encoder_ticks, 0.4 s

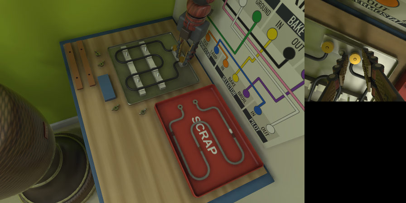R joints -9 45 21 58 0 55 158, 777 121 64, 1 0 -100, 52 -85 1, 30. Torso joints 261. Camera 473 -305 651, 19 41 -89, 95 -30 7
1943,2562,2288,2704,2045,2677,3847,30,261

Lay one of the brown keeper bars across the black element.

1937,2512,2297,2744,2044,2679,3825,36,261
